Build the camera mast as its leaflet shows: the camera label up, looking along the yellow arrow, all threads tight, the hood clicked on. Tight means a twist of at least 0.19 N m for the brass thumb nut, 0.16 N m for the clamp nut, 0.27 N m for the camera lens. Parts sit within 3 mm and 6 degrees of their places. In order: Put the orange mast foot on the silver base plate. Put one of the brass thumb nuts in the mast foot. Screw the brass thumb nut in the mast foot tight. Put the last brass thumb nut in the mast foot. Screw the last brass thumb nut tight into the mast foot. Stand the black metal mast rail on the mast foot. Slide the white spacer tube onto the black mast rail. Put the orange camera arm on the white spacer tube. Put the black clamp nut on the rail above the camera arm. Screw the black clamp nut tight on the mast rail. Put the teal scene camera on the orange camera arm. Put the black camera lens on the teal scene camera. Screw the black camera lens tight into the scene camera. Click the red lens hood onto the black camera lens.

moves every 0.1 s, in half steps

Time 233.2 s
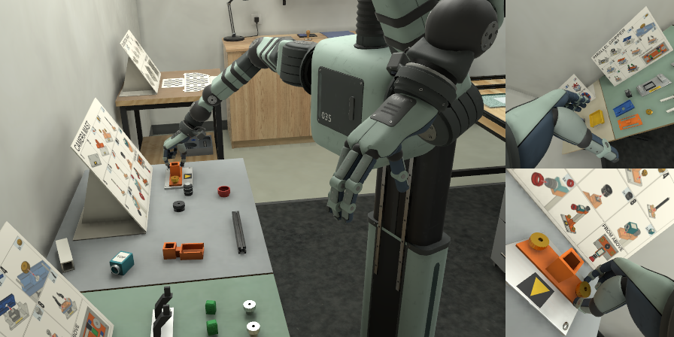C525 R429669632500600500401500488018t509518604i517558605m505537561r492535553e504575620 L531566376501600500587500549081t513510603i518411604m503411605r489410602e547502446

Rt488508500i510493500
Rt497510500i503491499
Rt506513499i495488497
Rt511514498i492486495
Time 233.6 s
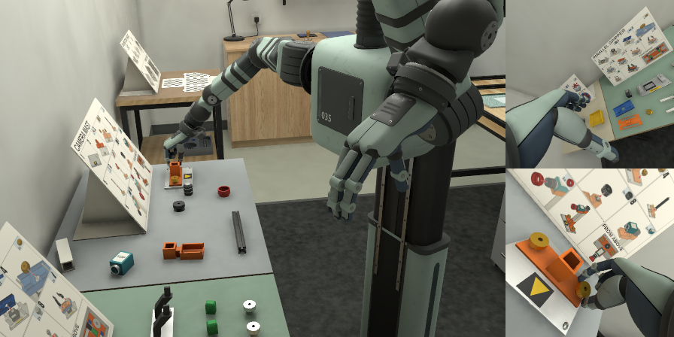C525 R429669632500600500401500488004t500527605i526549605m505537561r492535553e504575620 L531566376501600500587500549081t513510603i518411604m503411605r489410602e547502446

Rt512508499i494489496
Ri494490496
Rt512507499i494490496
Rt512508497i493490495
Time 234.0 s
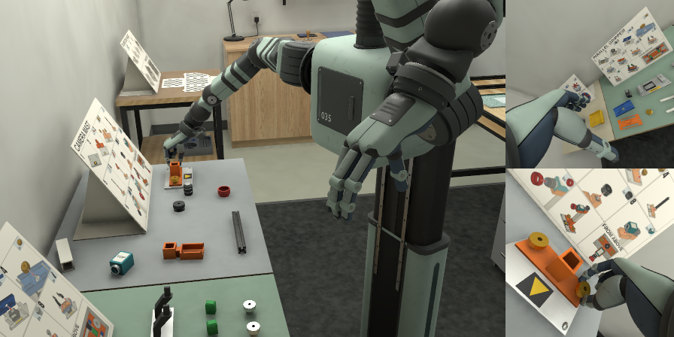C525 R429669632500600500401500488005t503526605i524550605m505537561r492535553e504575620 L531566376501600500587500549081t513510603i518411604m503411605r489410602e547502446

Rt512510497i493490495
Rt512511496
Rt512512496i495488495
Ri496488495
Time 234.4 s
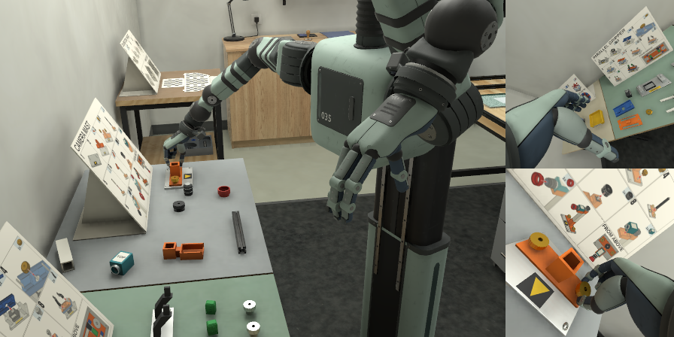C525 R429669632500600500401500488010t508522604i518553605m505537561r492535553e504575620 L531566376501600500587500549081t513510603i518411604m503411605r489410602e547502446

Rt509514496
Rt504499500i497502500
Rt502496500i498504500
Rt501495500i499505500
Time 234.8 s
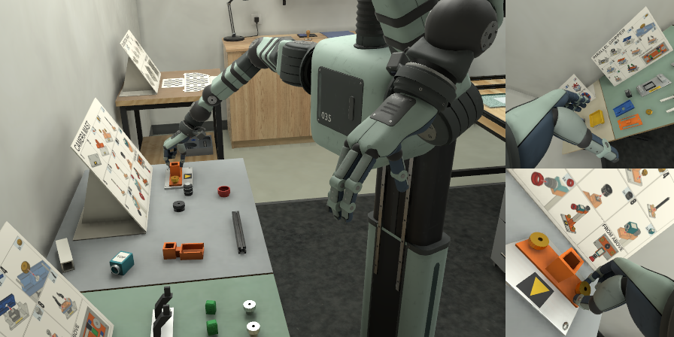C525 R429669632500600500401500488014t514520605i513556605m505537561r492535553e504575620 L531566376501600500587500549081t513510603i518411604m503411605r489410602e547502446

Rt496497500i502503500
Rt490500500i509500500
Rt485504500i514496500
Rt486507500i513494500
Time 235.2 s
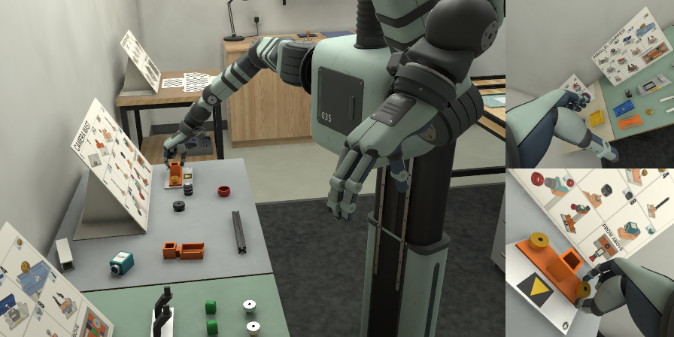C525 R429669632500600500401500488016t506518605i521557605m505537561r492535553e504575620 L531566376501600500587500549081t513510603i518411604m503411605r489410602e547502446

Rt493508499i506492499
Rt503511499i498489498
Rt510514498i493486496
Rt512509500i493489497
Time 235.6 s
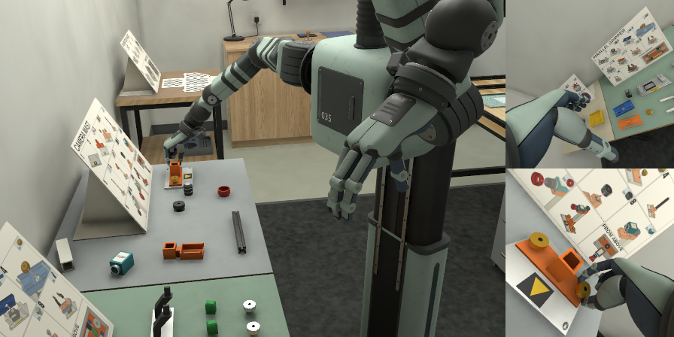C525 R429669632500600500401500488003t501527604i526548604m505537561r492535553e504575620 L531566376501600500587500549081t513510603i518411604m503411605r489410602e547502446

hold
Rt511508499i493491496
Rt511509498
Rt511510497i493490495
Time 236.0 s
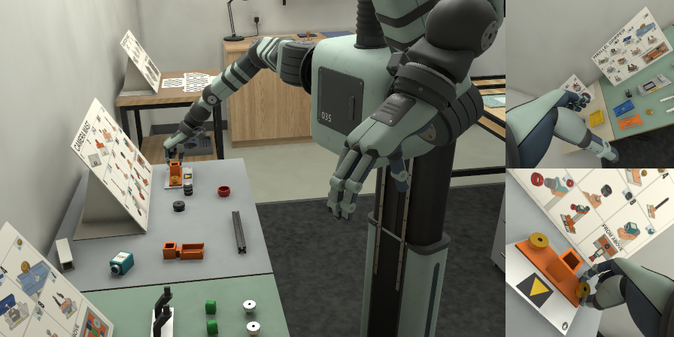C525 R429669632500600500401500488006t504525605i523550605m505537561r492535553e504575620 L531566376501600500587500549081t513510603i518411604m503411605r489410602e547502446

Rt512511496
Ri494489495
Rt511513495
Rt510514495i497487495
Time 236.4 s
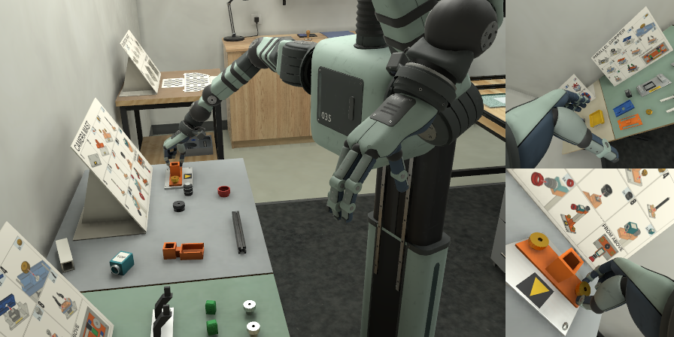C525 R429669632500600500401500488010t510522605i516553605m505537561r492535553e504575620 L531566376501600500587500549081t513510603i518411604m503411605r489410602e547502446

Rt505499500i497501500
Rt503497500i498503500
Rt501495500i498505500
Rt499496500i501504500
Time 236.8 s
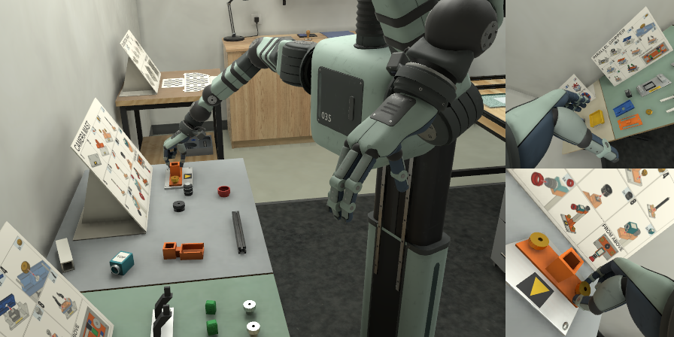C525 R429669632500600500401500488015t515519604i513556605m505537561r492535553e504575620 L531566376501600500587500549081t513510603i518411604m503411605r489410602e547502446

Rt492498500i506502500
Rt487503500i513498500
Rt484507500i514494500
Rt489508500i509493500
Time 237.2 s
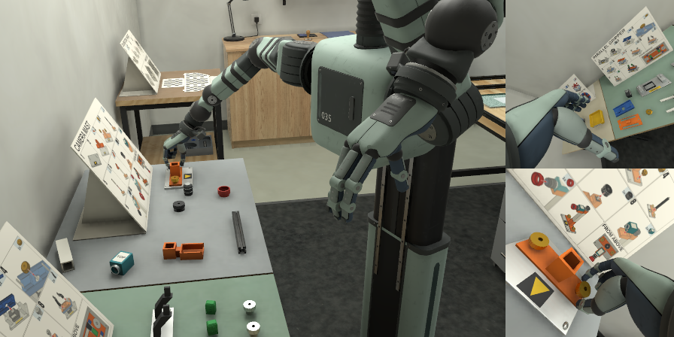C525 R429669632500600500401500488015t503519605i524556605m505537561r492535553e504575620 L531566376501600500587500549081t513510603i518411604m503411605r489410602e547502446

Rt499510500i502490499
Rt508513499i495487497
Rt512514497i492486495
Rt511508499i493490497
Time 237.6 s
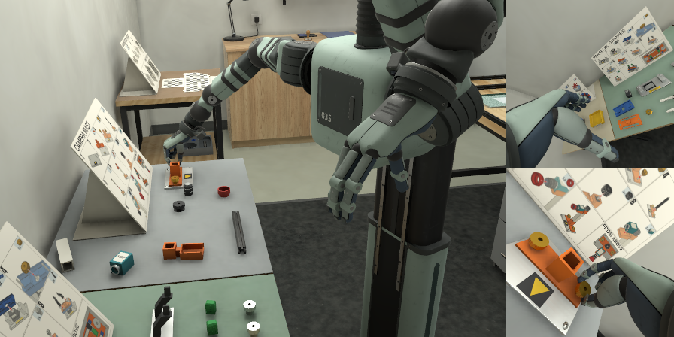C525 R429669632500600500401500488002t501528604i526548605m505537561r492535553e504575620 L531566376501600500587500549081t513510603i518411604m503411605r489410602e547502446

Rt511507499i493491496
Rt512507498
Rt512509497i494490495
Rt512510496i494490495
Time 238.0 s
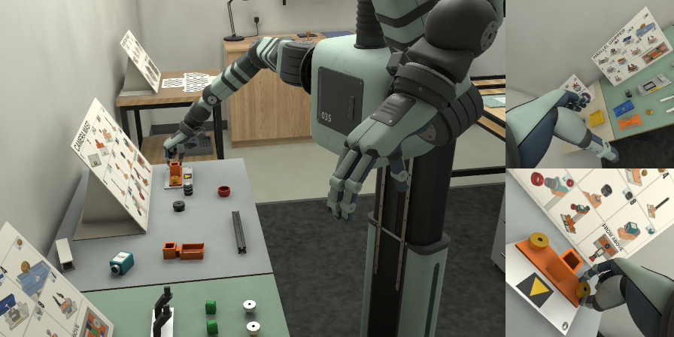C525 R429669632500600500401500488006t504525604i523550605m505537561r492535553e504575620 L531566376501600500587500549081t513510603i518411604m503411605r489410602e547502446

Rt512511496i494489495
Rt511513496i494489495
Rt510514496
hold
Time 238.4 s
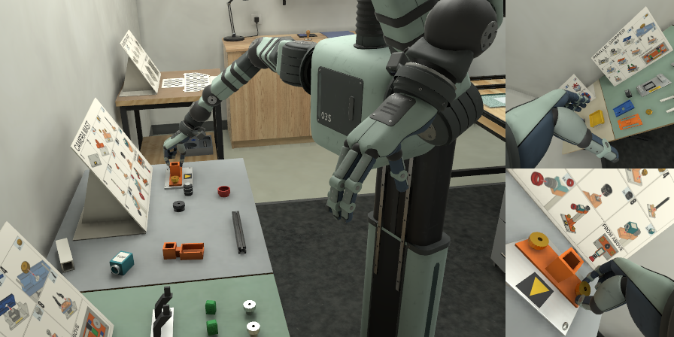C525 R429669632500600500401500488010t511522604i515553605m505537561r492535553e504575620 L531566376501600500587500549081t513510603i518411604m503411605r489410602e547502446

Rt503498500i497502500
Rt502495500i498505500
Ri498505500
Rt496497500i504503500
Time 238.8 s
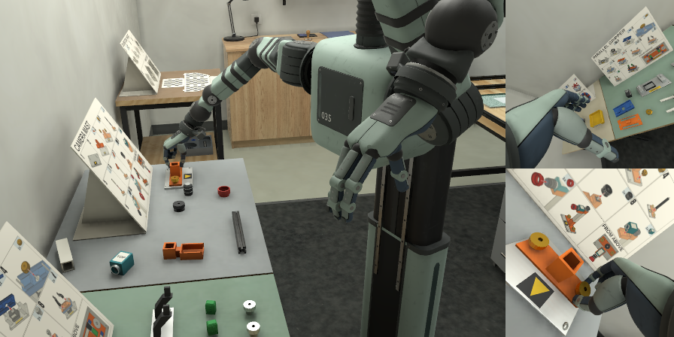C525 R429669632500600500401500488016t515519605i513557605m505537561r492535553e504575620 L531566376501600500587500549081t513510603i518411604m503411605r489410602e547502446

Rt488500500i510500500
Rt484505500i514495500
Rt486507499i512494500
Rt495509499i505492499
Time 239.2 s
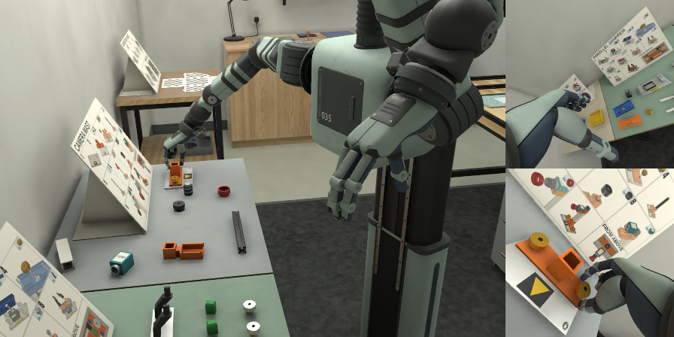C525 R429669632500600500401500488013t500521605i526555605m505537561r492535553e504575620 L531566376501600500587500549081t513510603i518411604m503411605r489410602e547502446

Rt505512499i497488498
Rt510514499i492486496
Rt512509500
Rt511508499
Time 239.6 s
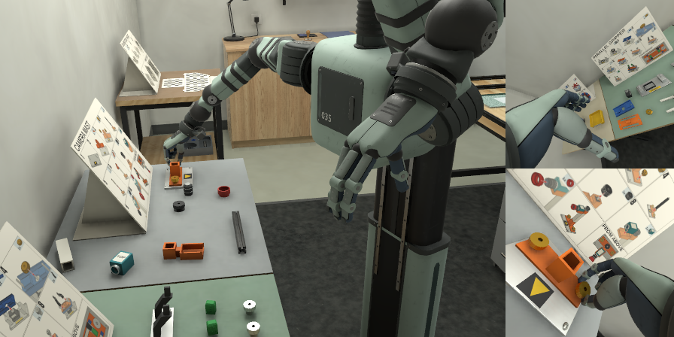C525 R429669632500600500401500488003t501527604i525549605m505537561r492535553e504575620 L531566376501600500587500549081t513510603i518411604m503411605r489410602e547502446

Rt512508499
Rt512509497i494490495
Rt512510497i493490495
Rt512511496i493490495
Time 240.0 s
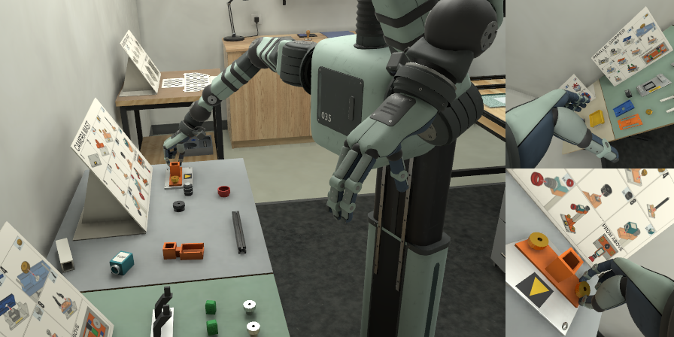C525 R429669632500600500401500488007t505524604i522551605m505537561r492535553e504575620 L531566376501600500587500549081t513510603i518411604m503411605r489410602e547502446

Rt512512496i494489495
Ri495488495
Rt509514495
Rt504499500i497501500
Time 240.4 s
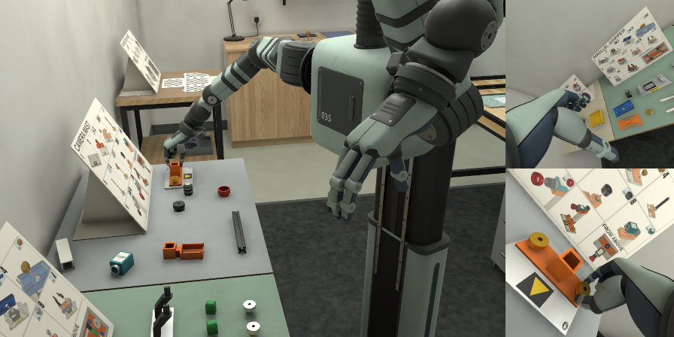C525 R429669632500600500401500488011t513522604i513554605m505537561r492535553e504575620 L531566376501600500587500549081t513510603i518411604m503411605r489410602e547502446

Rt502496499i499504500
Rt501495500i499505500
Rt498496500i502504500
Rt491499500i508501500
